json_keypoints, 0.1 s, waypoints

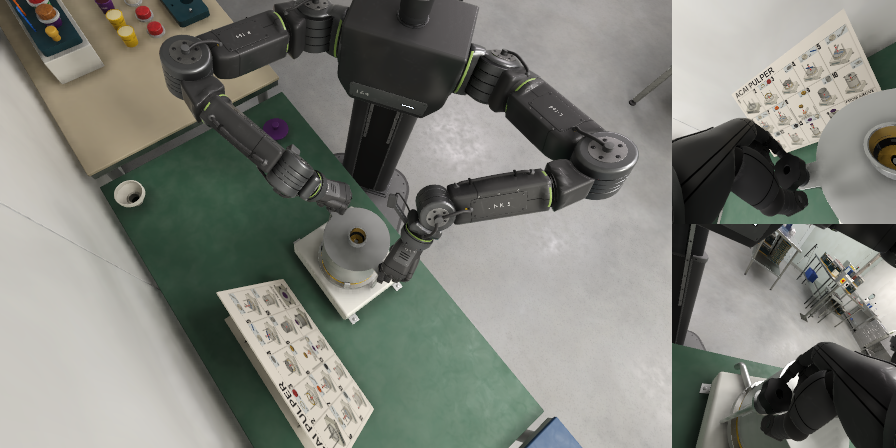R 408 -46 1028, 0 -1 -100, -38 93 -1, 27, tips 12 12 104, 13 66 105, 5 37 61, -8 34 53, -18 33 48. L 523 114 1028, -1 -1 -100, -97 22 1, 27, tips 13 -12 105, 12 -67 106, 5 -36 62, -8 -34 54, -18 -33 48. Base. Camera 775 11 1844, -36 -4 -93, -30 95 7
{"right": {"points": [407.8, -45.1, 1147.8, 416.7, -68.2, 1028.0, 398.9, -24.7, 1027.5], "thumb": [12.0, 11.9, 104.3], "index": [12.8, 66.1, 105.2], "middle": [5.3, 37.0, 60.7], "ring": [-8.1, 33.6, 52.6], "little": [-18.1, 33.4, 48.1]}, "left": {"points": [524.5, 115.1, 1147.7, 499.9, 119.6, 1028.0, 545.7, 109.1, 1027.4], "thumb": [12.7, -11.9, 104.5], "index": [12.5, -66.6, 105.7], "middle": [5.4, -36.3, 62.2], "ring": [-8.3, -33.7, 53.7], "little": [-18.4, -33.3, 48.2]}, "base": [0.0, 0.0, 0.000]}

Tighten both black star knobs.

{"right": {"points": [407.1, -45.5, 1148.3, 423.1, -62.9, 1028.3, 391.0, -28.7, 1028.2], "thumb": [11.8, 12.1, 104.3], "index": [12.8, 66.2, 105.2], "middle": [5.3, 37.0, 62.7], "ring": [-8.1, 33.6, 55.4], "little": [-18.0, 33.2, 49.7]}, "left": {"points": [523.2, 115.0, 1149.1, 500.1, 111.2, 1029.0, 547.2, 117.8, 1029.2], "thumb": [12.2, -11.1, 104.6], "index": [12.5, -66.3, 105.7], "middle": [5.4, -36.3, 62.3], "ring": [-8.3, -33.7, 55.1], "little": [-18.4, -33.3, 49.2]}}
